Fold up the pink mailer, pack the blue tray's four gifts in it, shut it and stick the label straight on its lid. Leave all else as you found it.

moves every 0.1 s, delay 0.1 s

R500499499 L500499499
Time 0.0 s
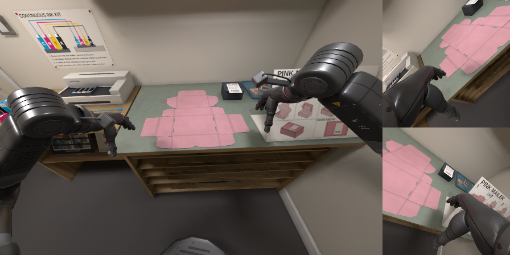C544 R558574337500600500515500599096t515488623i521606624m504606625r487607622l472604602e611562272 L436584323500600500485500401096t515512623i521394624m504394625r487393622l472396602e374581271 E509535

hold
R499500499500500501500
R497502498499499503500
R493503497498498504500
R491505496497497506500e501500499
R487506495496497508500e502500498
R485507495496497510500e502502498
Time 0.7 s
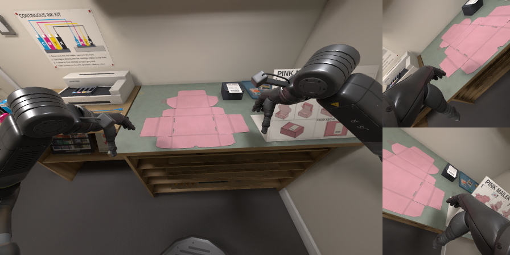C544 R554575336495600497512504599096t515488623i521606624m504606625r487607622l472604602e611563272 L436584323500600500485500401096t515512623i521394624m504394625r487393622l472396602e374580271 E509535

R482507493495496512500e501504498
R479508492493496514500e502505497
R477507490492496516500e502504497
R474506488491496518500e502505497
R472503487490496521500e502506496
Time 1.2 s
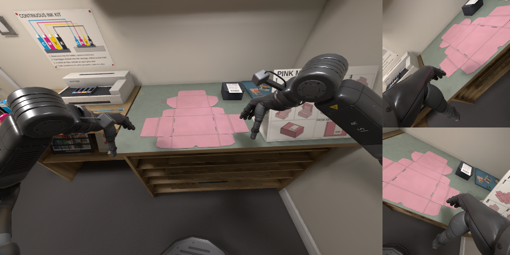C544 R543579333473595485504516599096t515488623i521606624m504606625r487607622l472604602e612564271 L436584323500600500485500401096t515512623i521394624m504394625r487393622l472396602e374581271 E509535

R471500486489497523500e502506496
R471497485488499524500e503507496
R471493485486500526500e503507496 L501499499
R472488487484501528500e503507495
R474482489482503530500e503507494
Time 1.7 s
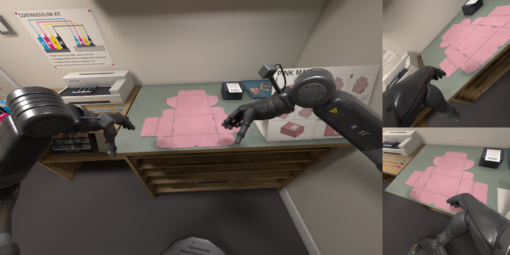C544 R527578325439571466489535593096t515488623i521606624m504606625r487607622l472604602e613567269 L436584323500600500485500401096t515512623i521394624m504394625r487393622l472396602e374580271 E509535

R476477491480505532500e503508494
R481473495479507532500e503508494
R487470501477508532500e503508494
R494467508475510533500e503508493
R501467516473512534500e503509493
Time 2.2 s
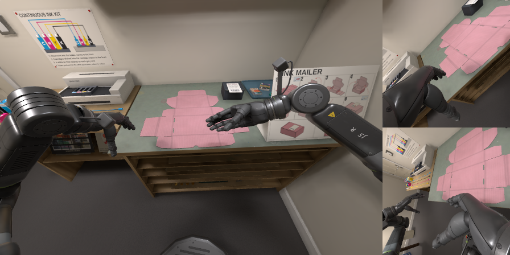C544 R514564321411513457471556578096t515488623i521606624m504606625r487607622l472604602e614571266 L436584323500600500485500401096t515512623i521394624m504394625r487393622l472396602e374580271 E509535

R508469524471514535500e503509492
R516473530469515534500e503509492
R523476536467516533500e503507493
R528478539466517534500e503506493
R531479538466517534500e503503494
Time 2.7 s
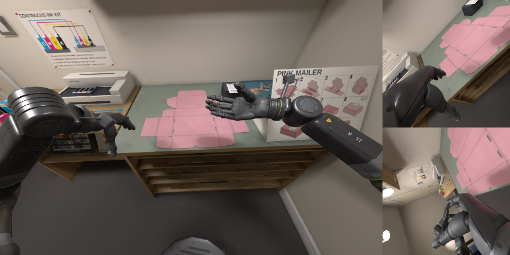C544 R519547337418444493450567554096t515488623i521606624m504606625r487607622l472604602e616575263 L436584323500600500485500401096t515512623i521394624m504394625r487393622l472396602e374581271 E509535

R531479534466516533500e503500495
R528481529465515532500e503497497
R524485523465514531500e503494499
R520494516463512529500e503493499
R515506510460510526500e503492500
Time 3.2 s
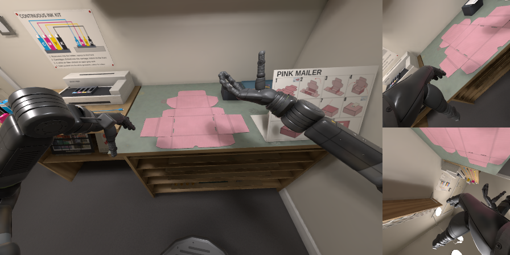C544 R536536357466423555424557532096t515488623i521606624m504606625r487607622l472604602e617574261 L436584323500600500485500401096t515512623i521394624m504394625r487393622l472396602e374581271 E509535

R510516503459509524500e503491500
R506527496457508521500e503490500
R506531490456508519500e504486499
R513532486454511520500e505479499
R524526485455517522500e506472497
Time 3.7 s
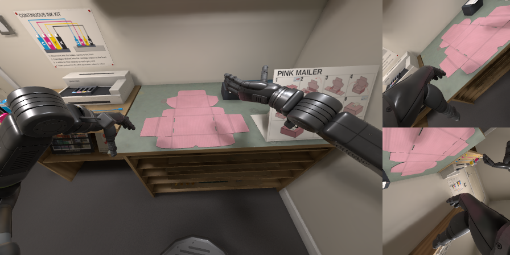C544 R543548359502478598408537510096t515488623i521606624m504606625r487607622l472604602e619569261 L436584323500600500485500401096t515512623i521394624m504394625r487393622l472396602e374581271 E509535

R533515486460522522500e506468496
R537505486466526522500e506466494
R537499484470528522500e506470493
R536495480474530522500e505471491
R534493477477530521500e505474489
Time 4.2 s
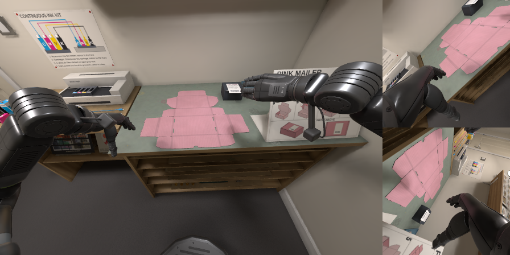C544 R560559352532550581406510531096t515488623i521606624m504606625r487607622l472604602e622554258 L436584323500600500485500401096t515512623i521394624m504394625r487393622l472396602e374581271 E509535

R531490474479531521500e505474487
R527489472481530520500e504479488
R525487471483530519500e503480488
R522487471485529517500e503482488
R519486471486528516500e503482488
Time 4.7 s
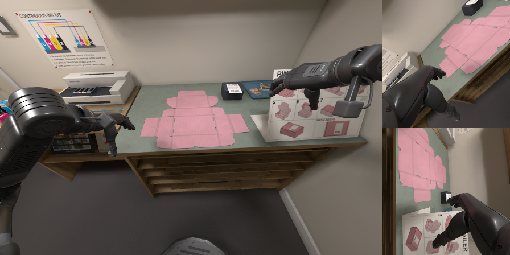C544 R575556337538586535434499575096t515488623i521606624m504606625r487607622l472604602e625542251 L436584323500600500485500401096t515512623i521394624m504394625r487393622l472396602e374581271 E509535

R516486471487526515500e502485487
R515485472489525513500e502486487
R513488473490523512500e502490488
R511487475491521511500e501491490
R509487477492520509500e501489489
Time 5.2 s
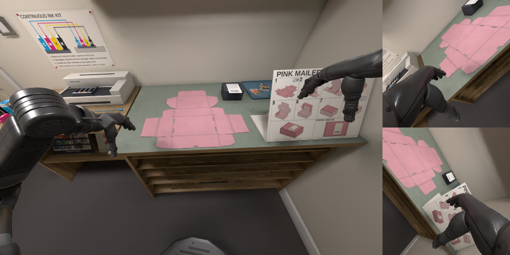C544 R584550321521598500475506597096t515488623i521606624m504606625r487607622l472604602e626534244 L436584323500600500485500401096t515512623i521394624m504394625r487393622l472396602e374581271 E509535

R508488478493518508500
R506489480494516507500
R505491483495513506500
R504492486496511505500e500495494
R504494488496509504500e500494493
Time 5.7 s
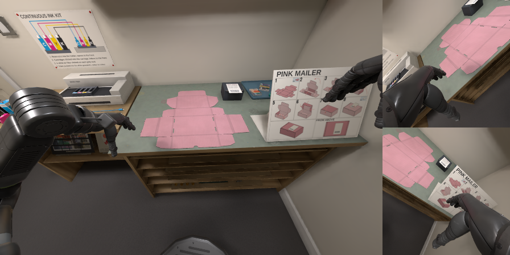C544 R587545310504599484504516599096t515488623i521606624m504606625r487607622l472604602e627531240 L436584323500600500485500401096t515512623i521394624m504394625r487393622l472396602e374581272 E509535

R503494490497507503500
R501496493498505502500
R501497496499503501500
hold
hold
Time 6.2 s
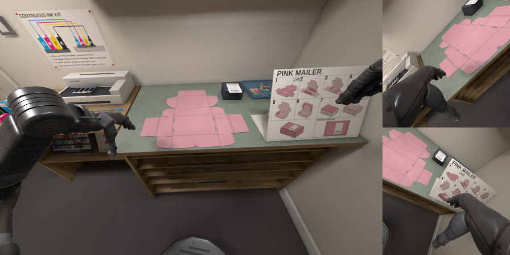C544 R588543306497598479515521597096t515488623i521606624m504606625r487607622l472604602e627529238 L436584323500600500485500401096t515512623i521394624m504394625r487393622l472396602e374581272 E509535

hold
hold
hold
R499499498
R499498498
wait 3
R500496498e500503504 L500496499e498494498
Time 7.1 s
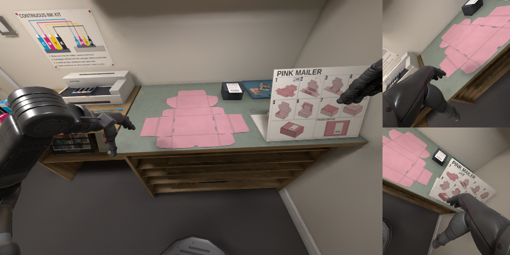C544 R588542305497598479515521597096t515488623i521606624m504606625r487607622l472604602e627529237 L436584323500600500485500401096t515512623i521394624m504394625r487393622l472396602e374581271 E509535

R499488497501500500500e500506512 L500487498501500500500e496482494
R500480497e498504517 L499479498e495472491
R500476498e495500518 L499476498e496468491
R500480500e493500518 L500480499e497472493
R500488501e494502515 L500487500e498480495
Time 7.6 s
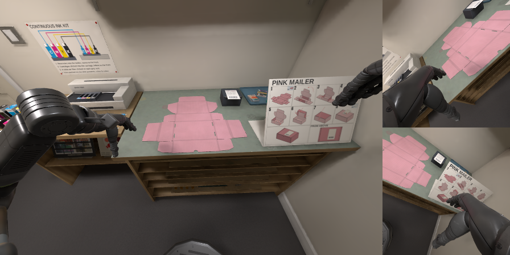C542 R588543309497598480515520597096t515488623i521606624m504606625r487607622l472604602e627538247 L436584327500600501485501401096t515512623i521394624m504394625r487393622l472396602e373579273 E509535

R500497502499500500500 L500496501499500500500e499490497
hold
hold
hold
hold
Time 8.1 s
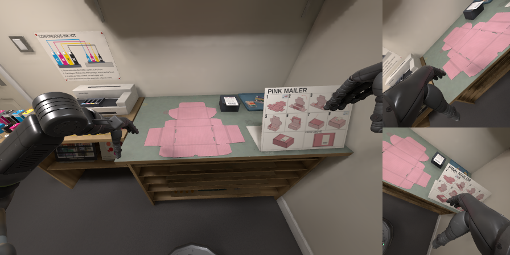C541 R589545312497598479515521597096t515488623i521606624m504606625r487607622l472604602e626544253 L437587330500600500485500401096t515512623i521394624m504394625r487393622l472396602e373578275 E509535

B502500501
B510499507
B523497517
B537495526
B548495533
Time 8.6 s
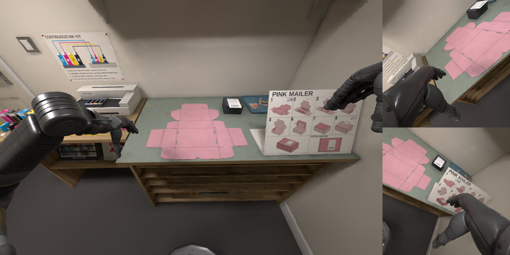C541 R589544313497598480515520597096t515488623i521606624m504606625r487607622l472604602e626544252 L437586331500600501485501401096t515512623i521394624m504394625r487393622l472396602e374578276 E509535

B553495536
B553494537
B549495535
B541496529
B530497520
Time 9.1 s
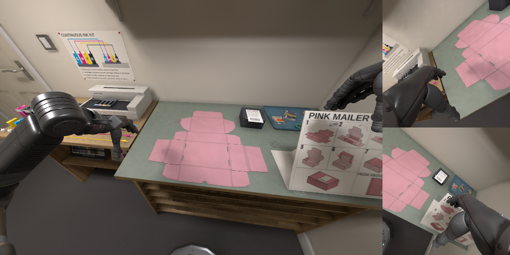C541 R589545312496598479515521597096t515488623i521606624m504606625r487607622l472604602e625543249 L437586330500600500485499401096t515512623i521394624m504394625r487393622l472396602e372578273 E509535

B515498510
hold
hold
hold
hold
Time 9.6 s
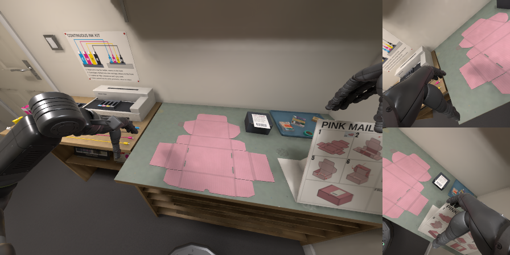C541 R589544311497598480515520597096t515488623i521606624m504606625r487607622l472604602e626543254 L437586330500600500485500401096t515512623i521394624m504394625r487393622l472396602e373578275 E509535

hold
hold
hold
hold
E497500
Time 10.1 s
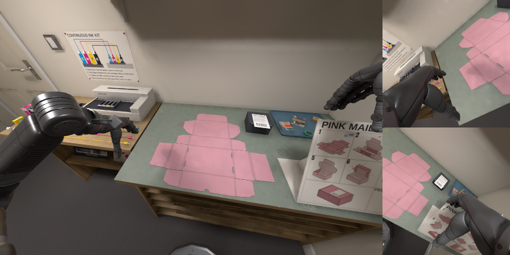C541 R589545312497598479515521597096t515488623i521606624m504606625r487607622l472604602e626543253 L437586330500600500485500401096t515512623i521394624m504394625r487393622l472396602e373578275 E509535

E480497
E451493
E418488
E390484
E374481
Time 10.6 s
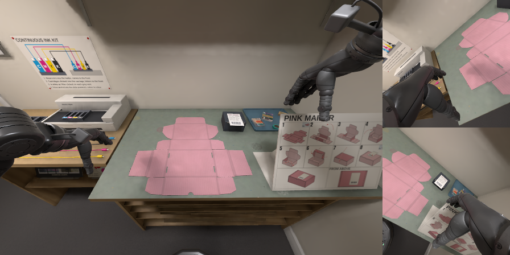C539 R567546331501598479492521598096t515488623i521606624m504606625r487607622l472604602e617544282 L415587314500600500508500400096t515512623i521394624m504394625r487393622l472396602e366579245 E496533

E373481
E388484
E417488
E452493
hold
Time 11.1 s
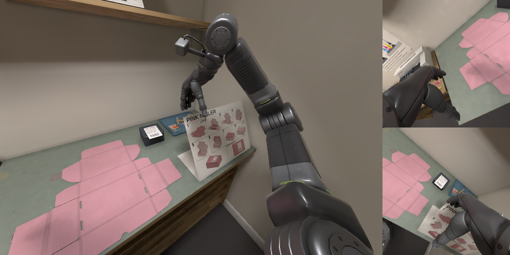C533 R498548352513598484439521576096t515488623i521606624m504606625r487607622l472604602e567547339 L382590252500600500562500422096t515512623i521394624m504394625r487393622l472396602e380581168 E461528

hold
hold
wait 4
Rr500497501
Ri501500500m501500500r500476499l501488505
Ri502500500m502500500r501442481l504457504
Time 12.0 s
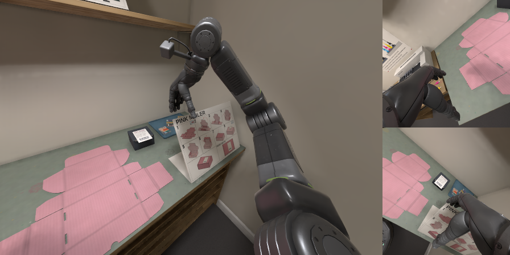C532 R493548352513598484435521573096t515488623i521606624m504606625r487606622l472604602e561547342 L381590247500600500566500425096t515512623i521394624m504394625r487393622l472396602e383582162 E459528

Ri502500500r502440455l507437480
Rr503462450l506450456
Rr501490465l503478458
Rr501499486l500498476
Rr500500495l500501494
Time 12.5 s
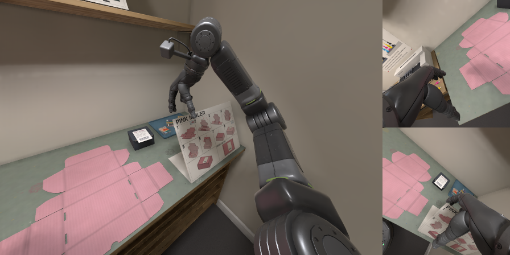C532 R493548352513598484435521573096t515488623i523606624m506606625r490540572l479537568e561547342 L381590247500600500566500425096t515512623i521394624m504394625r487393622l472396602e383582162 E459528

R502500502t500503501i501493501m500496500r500500498l500501496
R507500509t500509501i501487501m500490500e510497497
R513501516t500511501i500486501m500488500e516496495
R516501520t500511500i500488500m500488500e517496495
R516502521t500512500i500489500m500488500e515499495
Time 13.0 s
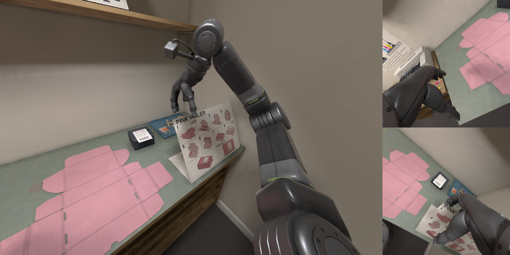C532 R495549355514598484435521573084t515496624i524593626m506597625r490540566l478539560e565546341 L381590247500600500566500425096t515512623i521394624m504394625r487393622l472396602e383582162 E459528

R515501520t500512500i500489500m500488500e512500496
R514501519t500514500i500490500m500488500e510502498
R515502520t500511500i500495500m500494500e508503498
R515502520t500504500i500497500m500495500e507503499
R515501520t500503500m501496500e506502498
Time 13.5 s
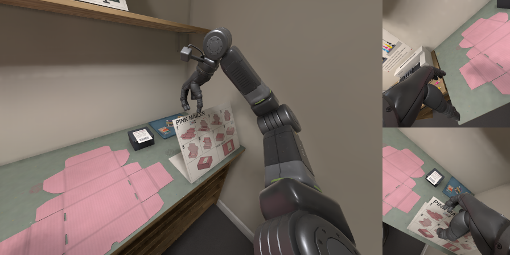C532 R503550366513598484435521573049t515514624i524578626m506580625r490540566l478539560e570547339 L381590247500600500566500425096t515512623i521394624m504394625r487393622l472396602e383582162 E459528

R515501520t500503500i500496500r500500499e505502499
R515501520t500499500i500499500m500499500e504501499
R514502519t500501500e503501499
R514501519e503500499
R515501520t500501500i500501500
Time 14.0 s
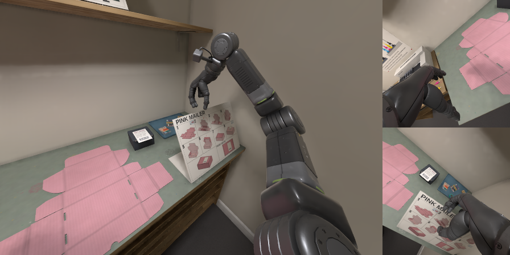C532 R510551377513598484435521573044t515516624i524575626m506577625r490540566l478539560e573547338 L381590247500600500566500425096t515512623i521394624m504394625r487393622l472396602e383582162 E459528

R515501520500501500500
R514502520
R514502519
R514501519
R514501519
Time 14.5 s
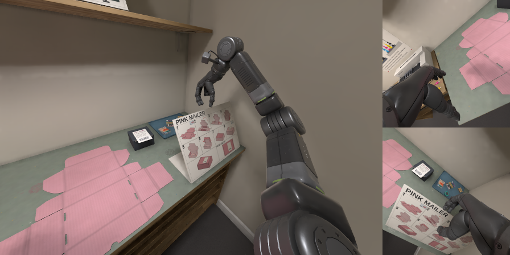C532 R518553388513598483436521574044t515517624i524576626m506577625r490540566l478539560e573548338 L381590247500600500566500425096t515512623i521394624m504394625r487393622l472396602e383582162 E459528

R514501519
R514501519
R513500517
R508500509
R503499502
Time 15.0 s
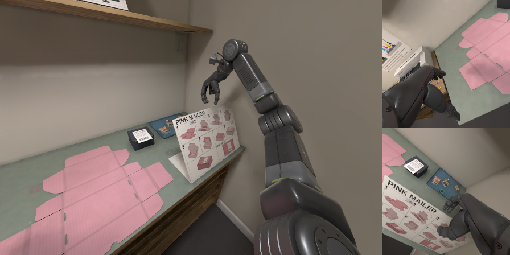C532 R525554398513598483436521574044t515517624i524576626m506577625r490540566l478539560e571547339 L381590247500600500566500425096t515512623i521394624m504394625r487393622l472396602e383582162 E459528

hold
hold
hold
hold
R500509499
R500520499
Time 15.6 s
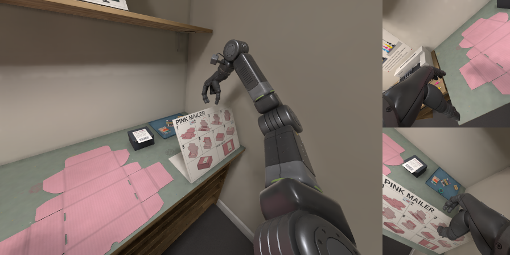C532 R526554399513598484436521574044t515517624i524576626m506577625r490540566l478539560e571547339 L381590247500600500566500425096t515512623i521394624m504394625r487393622l472396602e383582162 E459528

R500524499
R500523499
R500523499
R500522498m500499500
R500513498
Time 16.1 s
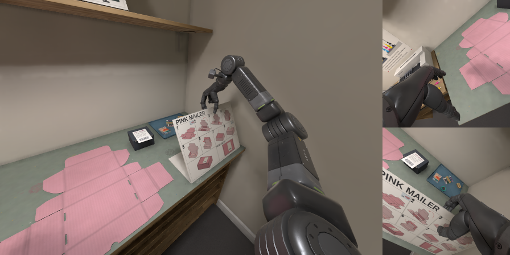C532 R526567399514598484436521574044t515517624i524577626m506577625r490540566l478539560e576553337 L381590247500600500566500425096t515512623i521394624m504394625r487393622l472396602e383582162 E459528

hold
hold
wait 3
R499498500
hold
hold
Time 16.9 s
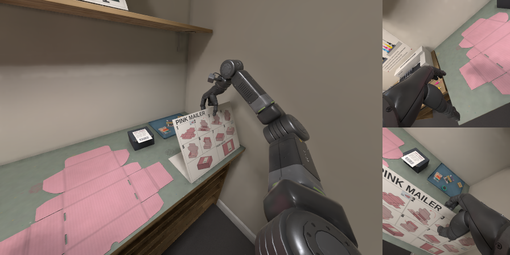C532 R525570399513598484436521574044t515517624i524576626m506576625r490540566l478539560e577554337 L381590247500600500566500425096t515512623i521394624m504394625r487393622l472396602e383582162 E459528

hold
Rt500503500i500496500m500497500
Rt500505500i500494500m500495500
Ri500494500m500495500
Rt500504500i500494500m500495500
Rt500504500i500494500m500495500
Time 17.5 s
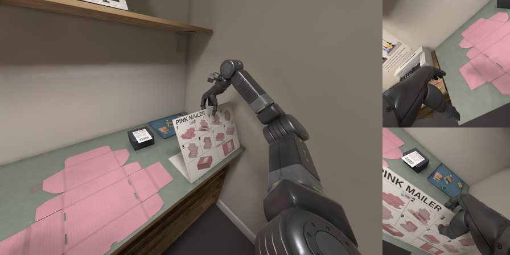C532 R525569399513598484436521574034t515522624i524570626m506571625r490540566l478539560e577554337 L381590247500600500566500425096t515512623i521394624m504394625r487393622l472396602e383582162 E459528

Rt500504500i500494500m500495500
Rt500504500i500494500m500495500
Rt500505500i500494500m500495500
Rt499505500i500499500m500495500
Rt499505500m500495500
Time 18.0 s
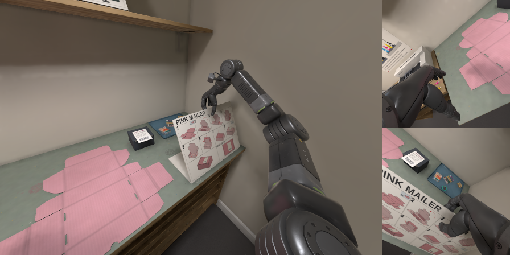C532 R525570399513598484436521574020t516528625i524562626m506564625r490540566l478539560e577554337 L381590247500600500566500425096t515512623i521394624m504394625r487393622l472396602e383582162 E459528

Rt500505500m500495500
Rt500505500m500500499
Rt500505500
Rt500505500
Rt500505500
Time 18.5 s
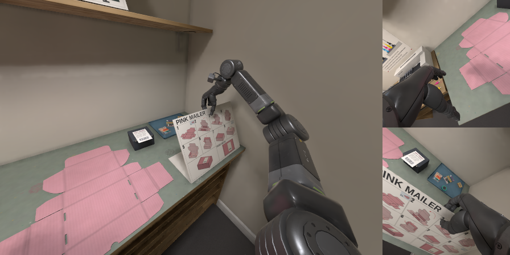C532 R525570399513598484436521574013t515535625i524563626m506563625r490540566l478539560e577554337 L381590247500600500566500425096t515512623i521394624m504394625r487393622l472396602e383582162 E459528

Rt500505500
Rt500505500m500499500
Rt500503499i500497499
Rt501513494i499491497m500493497r500501499l501500498
Rt503524488i498485495m499487494r500500497
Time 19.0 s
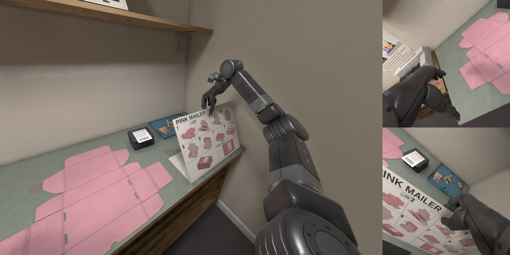C532 R525570399513598484436521574005t515542624i524562625m506563625r490540566l478539559e577554337 L381590247500600500566500425096t515512623i521394624m504394625r487393622l472396602e383582162 E459528

Rt504530482i497482493m499484492r500500497l501501497
Rt504527484r500500497
R501497497r500500497l501501498
R507492490m500485493r500500497l500500498
R514488482l500500498
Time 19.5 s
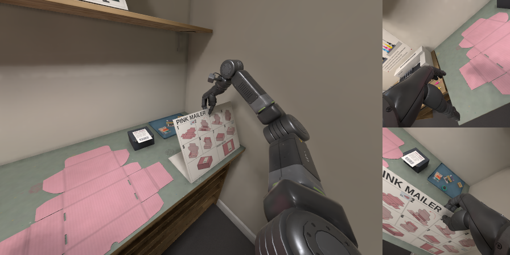C532 R526569399513598484436521574000t515548622i524559625m506560624r490540561l479540556e578554337 L381590247500600500566500425096t515512623i521394624m504394625r487393622l472396602e383582162 E459528

R518486477r500501497l500500498
R519488477
R518489478m498486493r500501497l500501498
R517488480
R510479487
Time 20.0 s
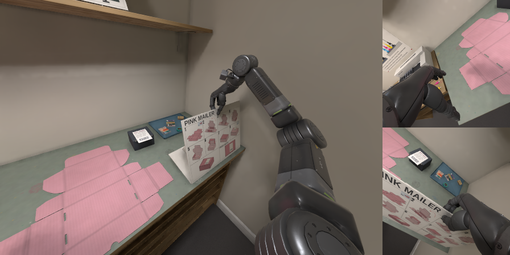C532 R535564388513598484436521574000t516547622i524559625m507559624r490541557l478541553e586554331 L381590247500600500566500425096t515512623i521394624m504394625r487393622l472396602e383582162 E459528

R503470495r500501499l500501499e492490505 Le500500501
R499477499
R498490499
Rr499502499
hold
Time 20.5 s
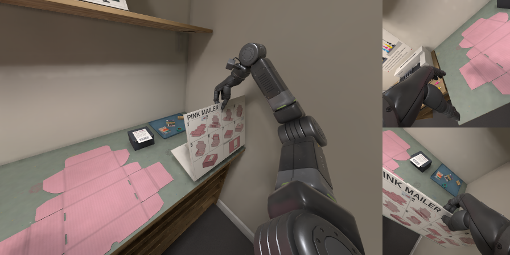C532 R537556386513598484436521574000t516547622i524559625m506559624r490542556l478542551e586551332 L381590247500600500566500425096t515512623i521394624m504394625r487393622l472396602e383582162 E459528

hold
R496498498500503500500
R492499497500507500500
R490499496500511499500
R490499495500514499500
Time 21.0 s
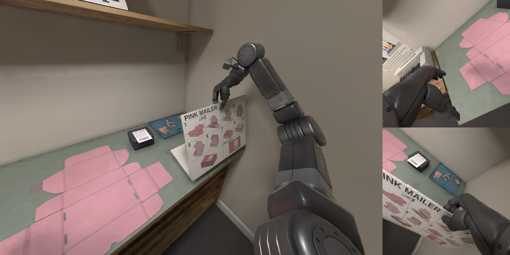C532 R535556386512598483441521578000t516547622i524559625m506559624r490543556l478542551e585551332 L381590247500600500566500425096t515512623i521394624m504394625r487393622l472396602e383582162 E459528

R490499496500516500500
R492499497500517500500
R494499498500517500500
R495499500500517500500
R496499501500517500500
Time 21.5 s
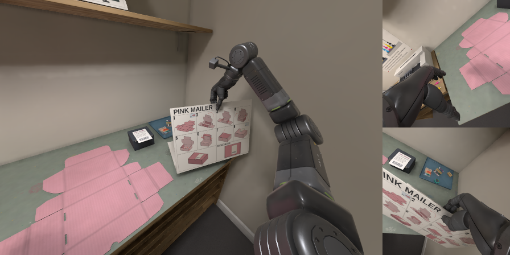C532 R531556384507598480466521592000t516547622i524559625m506559624r490543556l478542551e584551333 L381590247500600500566500425096t515512623i521394624m504394625r487393622l472396602e383582162 E459528

R498499502500516500500
R500499504500516500500
R502499505500517499500
R503499506500517499500
R504499507501517500500
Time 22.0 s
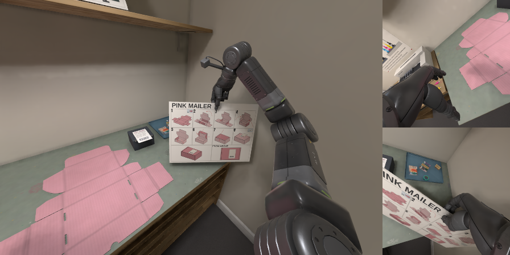C532 R530557387501598478496522598000t516547622i524559625m506559624r490543556l478542551e581551334 L381590247500600500566500425096t515512623i521394624m504394625r487393622l472396602e383582162 E459528

R506499509501517500500
R508499510500517500500
R509499511500516500500
R510499512500516500500i497483493e496496503
R512499514500516499500e496494502
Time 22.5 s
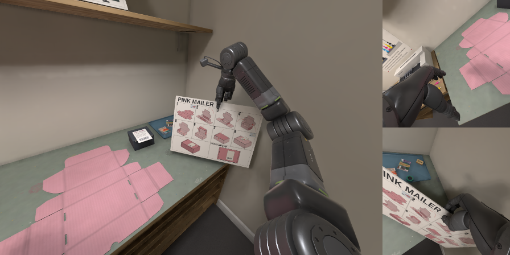C532 R534558393494598480525521595000t516547622i524559625m506559624r490543556l478542551e578550336 L381590247500600500566500425096t515512623i521394624m504394625r487393622l472396602e383582162 E459528

R514499515500517499500e496494502
R515499515500517500500e495493502 Le500499499
R515499516500517500500e493495502
R516498518501517500500e492495502
R517498519501517500500
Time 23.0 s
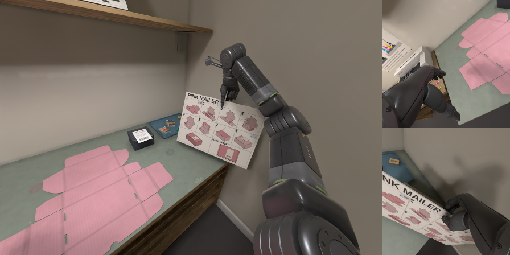C532 R541558401489598482552522582000t516546622i525558624m506559624r490543556l478542551e576547337 L381590247500600500566500425096t515512623i521394624m504394625r487393622l472396602e383581162 E459528

R518499519500517500500
R517499518500515499500
R514499515501512499500
R510499511501509500500
R505498505501505500500
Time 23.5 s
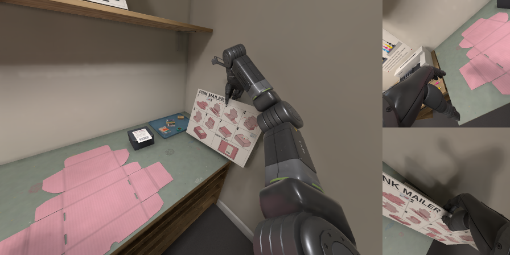C532 R549559411485598485572521566000t516546622i525558624m506559624r490543556l478542551e569544339 L381590247500600500566500425096t515512623i521394624m504394625r487393622l472396602e383581162 E459528

hold
hold
hold
R500498499
hold
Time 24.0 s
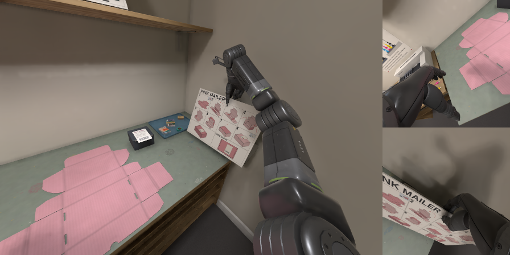C532 R550559412484598486574521564000t516546622i525558624m506559624r490543556l478542551e568544339 L381590247500600500566500425096t515512623i521394624m504394625r487393622l472396602e383581162 E459528

R499502497500501500500
R497509493500502500500
R496514492500503500500
R498513494500503500500
R502510499
